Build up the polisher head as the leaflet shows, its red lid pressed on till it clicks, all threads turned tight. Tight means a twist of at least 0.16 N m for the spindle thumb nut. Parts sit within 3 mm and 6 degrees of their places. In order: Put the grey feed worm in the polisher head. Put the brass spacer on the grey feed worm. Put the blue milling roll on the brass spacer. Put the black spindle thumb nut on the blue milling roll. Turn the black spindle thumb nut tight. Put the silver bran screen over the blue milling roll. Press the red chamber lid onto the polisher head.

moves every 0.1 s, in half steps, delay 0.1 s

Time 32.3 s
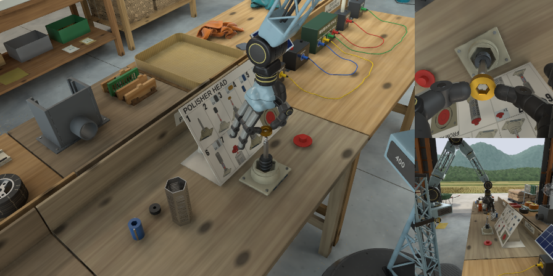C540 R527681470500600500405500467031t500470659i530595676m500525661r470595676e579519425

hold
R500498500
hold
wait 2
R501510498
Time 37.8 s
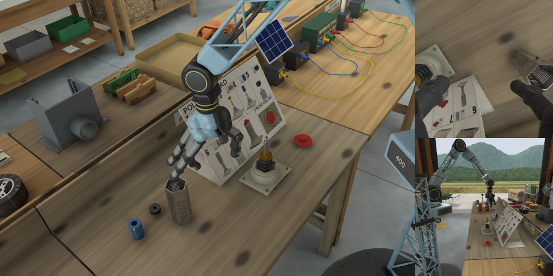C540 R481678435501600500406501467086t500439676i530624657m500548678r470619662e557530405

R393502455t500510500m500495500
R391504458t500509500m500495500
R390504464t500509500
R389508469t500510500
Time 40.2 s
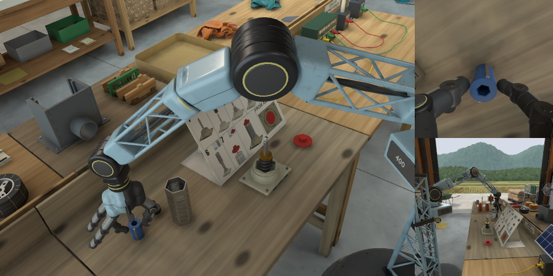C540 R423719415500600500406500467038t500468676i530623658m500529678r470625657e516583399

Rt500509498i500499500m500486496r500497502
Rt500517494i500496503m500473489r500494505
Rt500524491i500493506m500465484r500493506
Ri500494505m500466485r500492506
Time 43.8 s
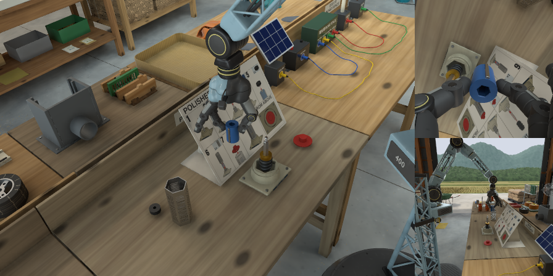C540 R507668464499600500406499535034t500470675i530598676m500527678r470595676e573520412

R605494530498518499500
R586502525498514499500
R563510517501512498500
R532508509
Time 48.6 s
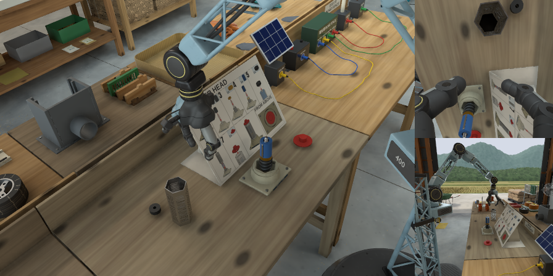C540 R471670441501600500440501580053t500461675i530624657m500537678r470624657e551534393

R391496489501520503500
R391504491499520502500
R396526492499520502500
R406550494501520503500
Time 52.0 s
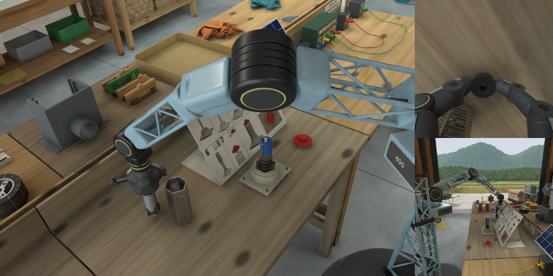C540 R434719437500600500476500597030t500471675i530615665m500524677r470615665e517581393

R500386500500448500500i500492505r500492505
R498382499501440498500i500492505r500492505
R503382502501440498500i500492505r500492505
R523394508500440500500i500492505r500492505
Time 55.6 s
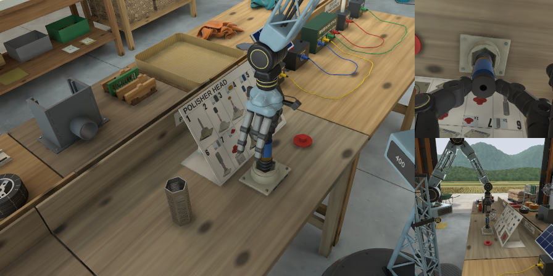C540 R527685470500600500438500421029t500472675i530598675m500524677r470598675e579520431

hold
R500502500500544500500t500513497i500498500m500481494r500499500
R500502500500588500500t500511497m500483495
R497502501501604498500t500510497i500498501m500485495r500498500
R499502502501606498500t500510497i500498501r500497501e471506460
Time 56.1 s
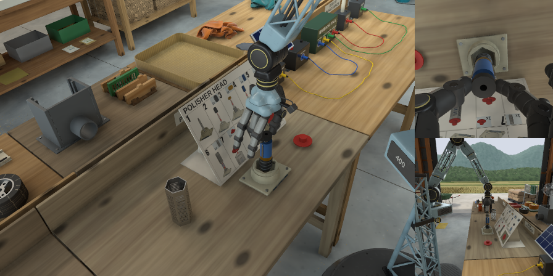C540 R527685470500600500412500453030t500472675i530596675m500525677r470597675e576520427

R499502502500606500500m500486496
R499502502502606501500t500509498m500487496
R501502503500606500500
R501502503501604498500
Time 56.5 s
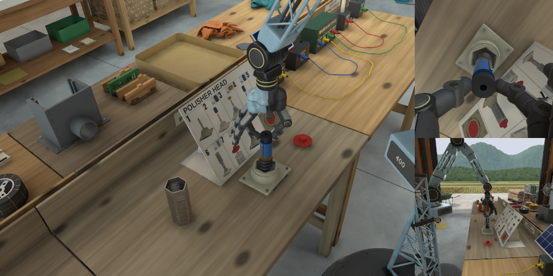C540 R527685470500600500405500530030t500471675i530594676m500525677r470594676e571521419

R501502503501604498500m500488496
R501502503500606500500e469514456
R503502502500604500500t500509498
R503502502501602498500
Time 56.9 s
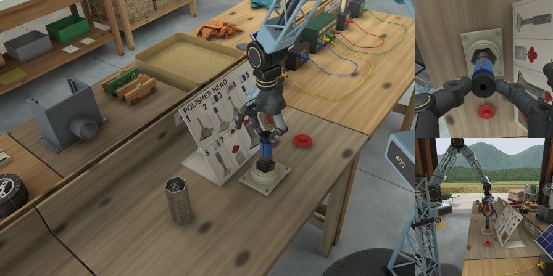C540 R527685470500600499454501589030t500471676i530594676m500525677r470594676e565524410

R503502502503600499500
R503502502503600499500
R503502502500600500500
R504502501500600500500
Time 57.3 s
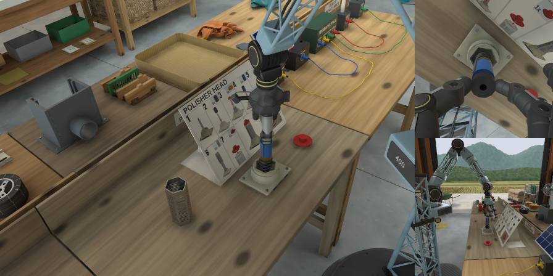C540 R527685470500600500527500596030t500471676i530594676m500525677r470594676e559528402

R504502501501602498500
R504502501501602498500
R503502499501600498500e463534450
R504502501501596498500
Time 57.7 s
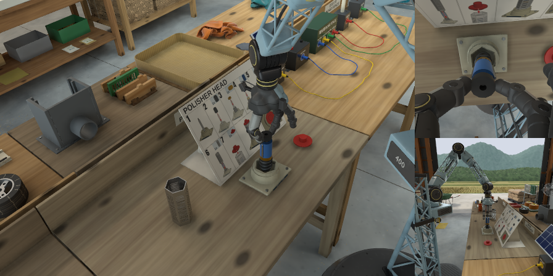C540 R527685470500600500586500551030t500471676i530594676m500525677r470594676e552534392

R503502499501594498500
R503502499502594501500e466540454
R503502499500586500500t500506498m500492498
R503502499501558498500t500502500m500498500
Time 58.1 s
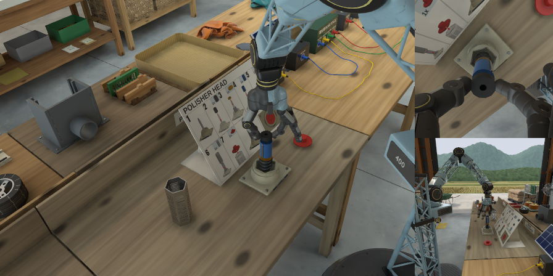C540 R527685470499600500599501484030t500471676i530594676m500525677r470594676e545542383

R502502501501530498500t500499500m500501500
R503500499500512500500
Rt500499500m500501500
R502502501t500499500m500501500
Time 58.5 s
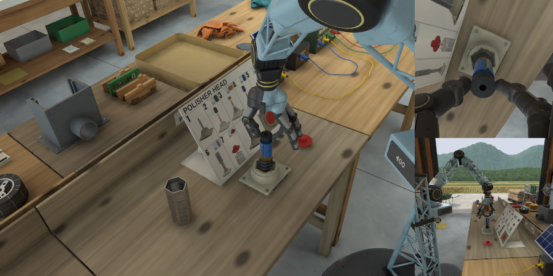C540 R528685470500600500593500463034t500469676i530594676m500526678r470594676e544544381

Rt500497500m500503500
R500500500t500495500i500511494m500505500r500511494
Ri500519489m500505500r500517491
Rt500498499i500520488m500504500r500517490
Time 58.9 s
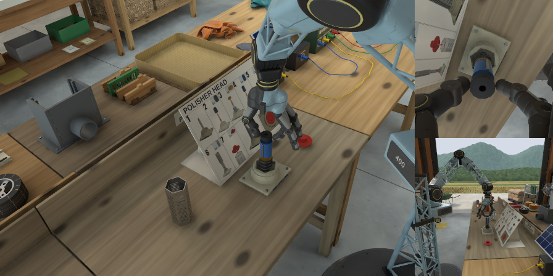C540 R528685470500600500593500464041t500465676i530600674m500530678r470600674e543544381

R500500500500492500500i500518488r500516490
R500500500500458500500r500513490
R500500500500424500500i500508494r500510492
R501500503500410500500
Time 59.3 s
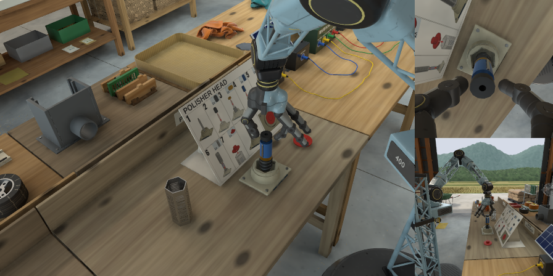C540 R528685470500600500599500484045t500464675i530621660m500533678r470620661e546540385

R501498503500408500500i500502498r500503497e529468540
R500498500500406500500r500505496
R498500499500404500500i500502498
R500500500500404500500
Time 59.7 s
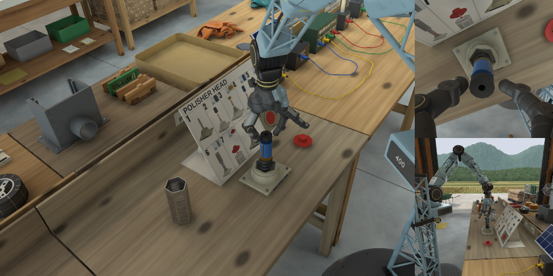C540 R528685470500600500585500553045t500464675i530622660m500533678r470621661e553533394

R499500502500404500500r500504496
R500498500498402499500
R500498500498402499500
R499500502499402502500r500504496e527482539
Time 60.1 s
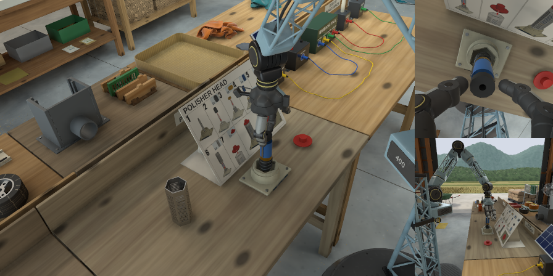C540 R528685470500600500526500597045t500464675i530622659m500533678r470622660e560527404

R498500499499402502500
R498500499500402500500i500503497
R500498500500402500500
R500498500500400500500
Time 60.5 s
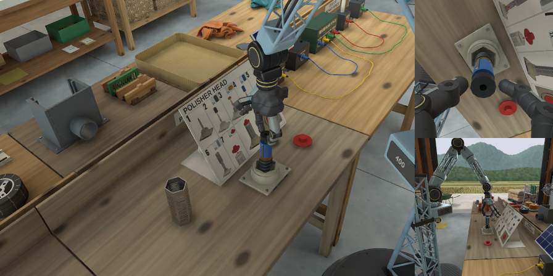C540 R527685470500600500453500588045t500464675i530622659m500533678r470622660e566524412

R499500497498400499500
R498500499498402499500i500504496
R498500499499402502500
R500498500499402502500
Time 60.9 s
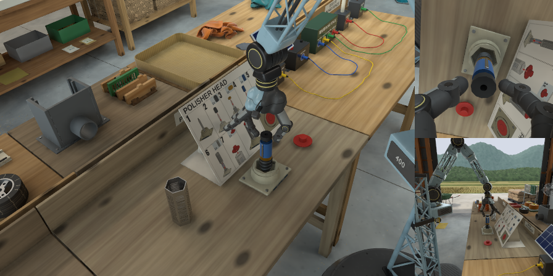C540 R527685470500600500405500531045t500464675i530622659m500533678r470622660e572521420

R503500499500402500500
R500500500500402500500
R501500498500402500500
R501498498498402499500e518496528
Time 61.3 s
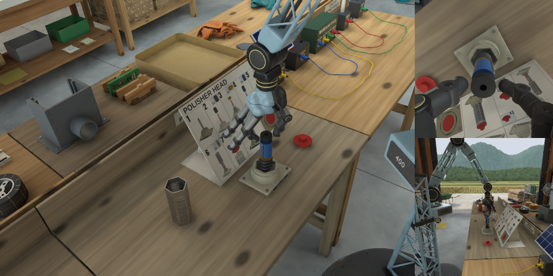C540 R527685470500600500409500458045t500464675i530622659m500533678r470622660e577520428

R501500498498402499500
R500502500499402502500
R502500501499402502500t500502500i500503498m500497500r500503497
R501498498500400500500t500504500m500496500
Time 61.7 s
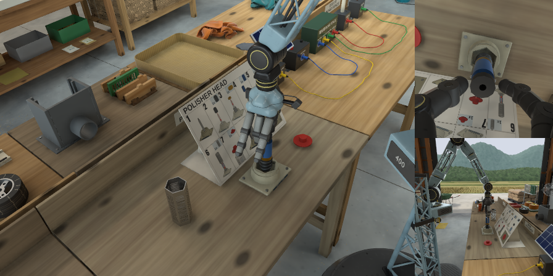C540 R527685470500600500463500407045t500464675i530622659m500533678r470622660e581520435

R499500497500416500500m500496500
R500500500500450500500t500504500m500496500
R502500501500478500500t500504500m500496500
Rt500499500m500496500
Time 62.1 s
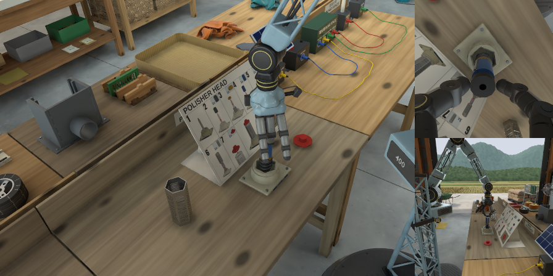C540 R527685470500600500514500401036t500468675i530624657m500528678r470621660e584520438

Rt500501500m500498500r500503497
Rt500504499i500496504m500493498r500501499
Rt500508498i500493506m500489496r500497503
R500500500500518500500t500508498i500493506m500488496r500494505
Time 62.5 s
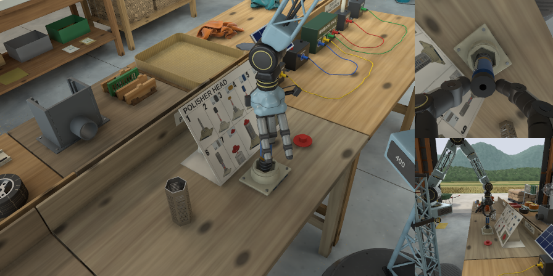C540 R527685470500600500515500401034t500469675i530622660m500526677r470619662e584520438

R500500500500558500500t500509498i500492506r500492506e485500479
R500500500500590500500i500492506m500488497r500492505
R498500499500600500500i500492506r500494504
R500500500500600500500i500492505r500494504
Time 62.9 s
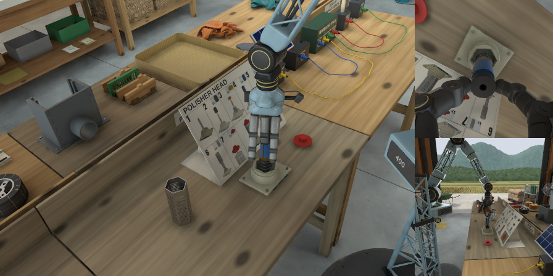C540 R527685470500600500459500409033t500470675i530612667m500526678r470610669e580520433

R500500500500598500500i500492505r500492505
R500500500500598500500i500493504r500494504
R499500502500600500500i500493504
R499500502500600500500e472506463
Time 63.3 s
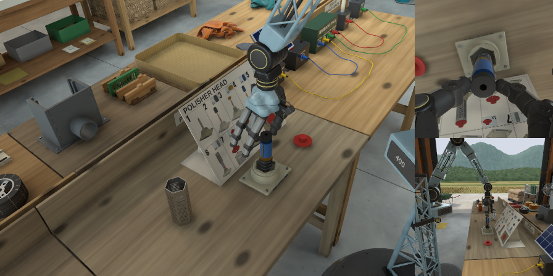C540 R527685470500600500407500462033t500470675i530603673m500526678r470603673e576520427

R500500500501598498500i500495502
R500500500501598498500r500501499
R501500503500598500500i500496501
R502502501500598500500i500496501r500500499
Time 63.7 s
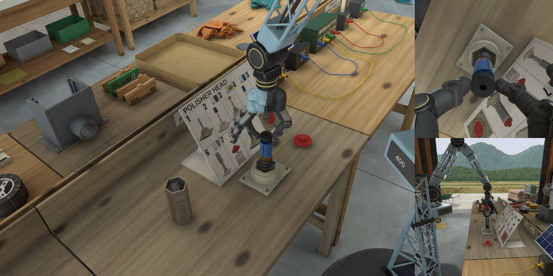C540 R527685470500600500407500536033t500470675i530597675m500526678r470603673e570522419

R502502501501600498500r500498501
R502500501501600498500i500499501r500496502
R502500501500598500500r500495502
R502502501500598500500
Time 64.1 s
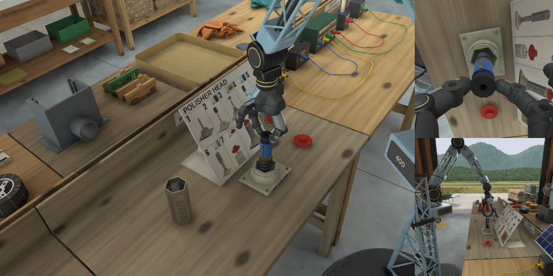C540 R527685470500600500457500590033t500470675i530595676m500526678r470599675e565524411

R502502501501598498500r500497501
R502500501501600498500r500497501e468522453
R502500501500600500500
R503502499500598500500
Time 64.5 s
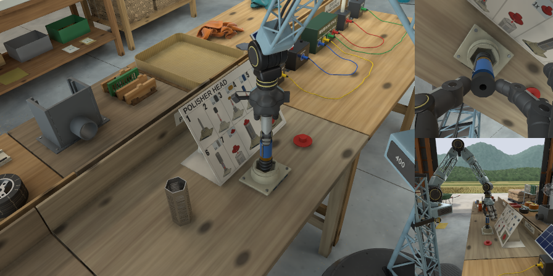C540 R527685470500600499531501595033t500470676i530595676m500526678r470595676e559528402

R503502499501598498500
R503502499501596498500
R503502499503594499500e465532451
R503500499500594500500
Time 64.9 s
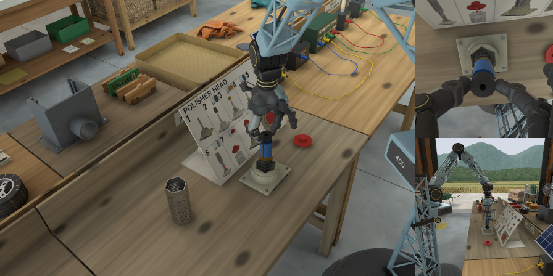C540 R527685470500600500587500549033t500469676i530595676m500525678r470595676e552534392

R503502499500594500500
R502502501501594498500
R502500501501590498500t500508498m500490497e466542454
R502502501500568500500t500503499m500495499
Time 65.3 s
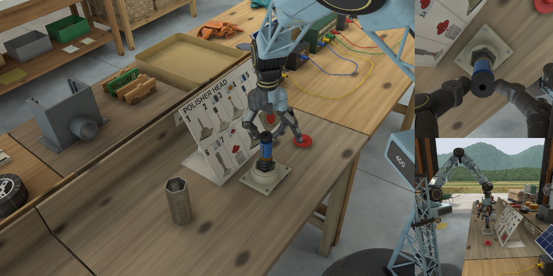C540 R527685470500600500598500481033t500469676i530595676m500525678r470595676e545542383

R502502501500538500500t500499500m500499500
R502500501500516500500m500501500
Rt500499500
Rt500499500m500501500
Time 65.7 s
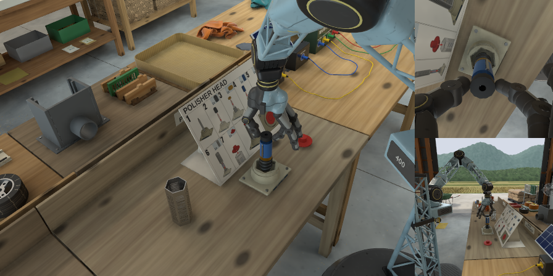C540 R528685470500600500593500463036t500468676i530595676m500527678r470595676e543544381

Rt500498500m500502500
Rt500496500m500504500
Ri500504498r500504498
Rt500498500i500516491m500504500r500515492
R500500500500472500500t500501500i500520489r500517491
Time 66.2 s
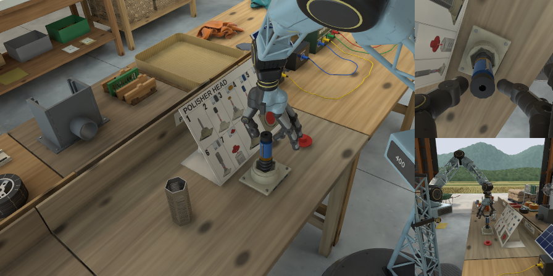C540 R528685470500600500593500464044t500464676i530600674m500531678r470600673e543544381

R500500500500434500500t500501500i500520488r500516490
R501500503500414500500i500514489r500514490
R501500503500410500500i500508493r500512491e528468537
R500500500500408500500r500508493
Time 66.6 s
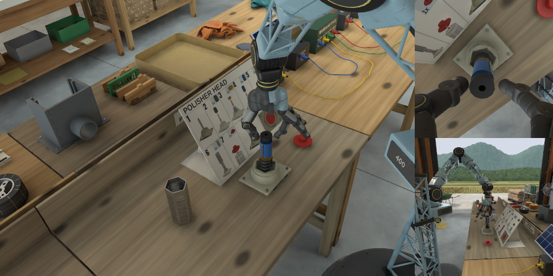C540 R528685470500600500598500521045t500465676i530618663m500533678r470620661e549537388

R500498500500406500500i500508493r500504496
R500498500500404500500i500505496r500502498
R499500502500404500500i500505496
R500500500498404499500
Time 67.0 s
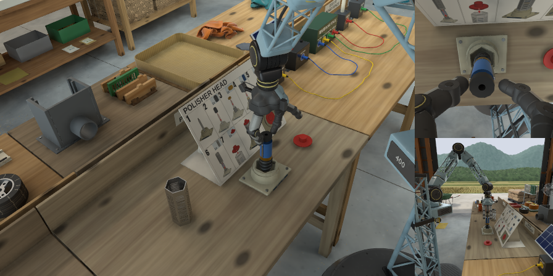C540 R528685470500600500559500581045t500465676i530624658m500533678r470624657e556530398

R500498500498404499500e526478541
R497498501499402502500
R498500499499400502500i500502498
R500500500500400500500
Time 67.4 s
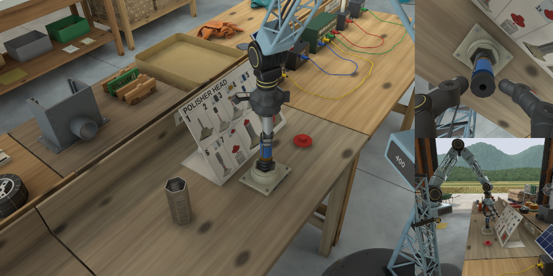C540 R527685470500600500488500599045t500465676i530623659m500533678r470624657e562526408

R500500500500400500500
R498500499500400500500i500503497e525488535
R498498499498400499500
R498498499497400501500
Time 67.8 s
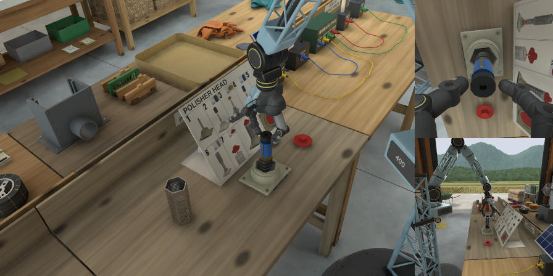C540 R527685470500600500422500563045t500465676i530623659m500533678r470624657e568523416

R500500500499400502500
R502500501500402500500
R501500498500402500500
R499500497500400500500e519494529
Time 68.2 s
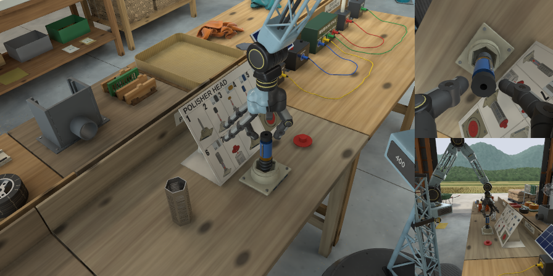C540 R527685470500600500400500491045t500465676i530623659m500533678r470624657e574521424

R501500498500400500500
R501500498498400499500
R500498500497400501500
R500498500499400502500
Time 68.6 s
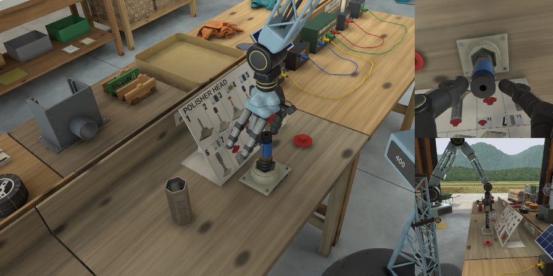C540 R527685470500600500435500424045t500465676i530623659m500533678r470624657e578520431

R503500499500400500500t500501500i500502498m500498500
R501500498500400500500t500505500m500495500
R500500500500402500500m500495500e519502526
R502500501500430500500t500505500m500495500
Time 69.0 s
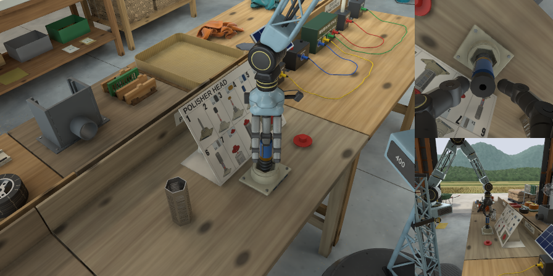C540 R527685470500600501506501400038t500468676i530622660m500529678r470624657e583520437

R501500498500462500500t500505500m500495500
Rt500505500m500495500
R500500500497496501500t500499500m500499500
Rt500503499i500502498m500495498r500499501
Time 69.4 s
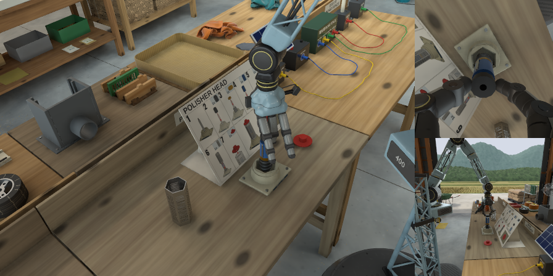C540 R528685470500600500523500403033t500470676i530622660m500526679r470624657e584520439

R500502500500500500500t500507498i500499501m500490497r500495504
Rt500510497i500495504m500486495r500493506
R500500500500504500500i500492506m500487496r500492506
R500500500500536500500i500492506m500487496r500492506
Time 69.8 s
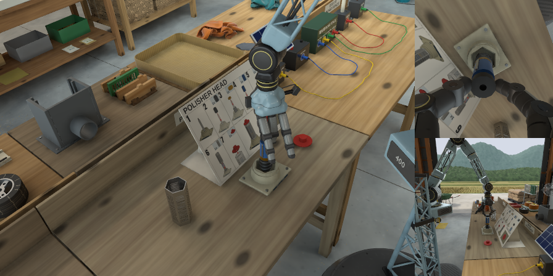C540 R528685470500600500522500402030t500471676i530616664m500525678r470618662e584520439

R498500499500576500500i500492506r500492506
R498500499500596500500i500492505r500492505
R500500500500600500500i500495503r500492505
R500500500501600498500r500492505
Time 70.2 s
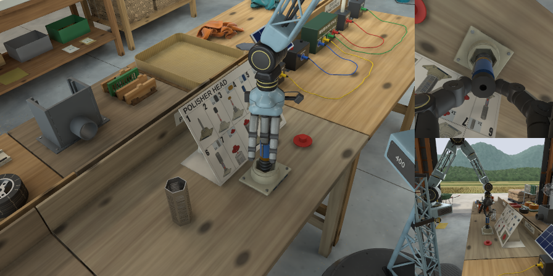C540 R527685470500600500458500409030t500471676i530606671m500525678r470608669e580520434

R500500500501600498500i500495502r500492505e473502461
R499500502500600500500i500495503r500492504
R499500502500602500500i500494503r500491504
R501500503501602498500i500494503
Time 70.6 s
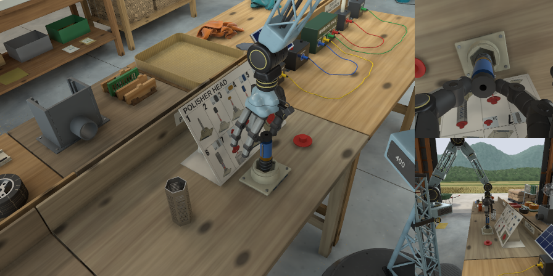C540 R527685470500600499407500464030t500471676i530602673m500525678r470598674e575521426

R501500503501600498500
R502500501500600500500
R502500501500600500500i500497501
R502500501501600498500
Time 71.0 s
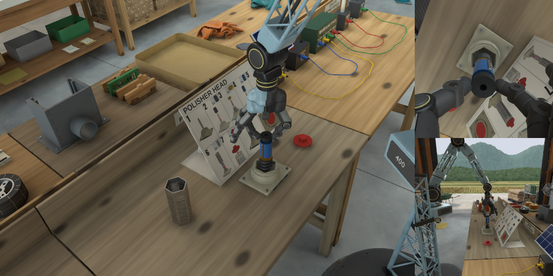C540 R527685470500600499408500539030t500471676i530597676m500525678r470595676e570522419

R502500501501600498500e471512457
R502500501501600498500
R503500502501600498500
R503500502500600500500
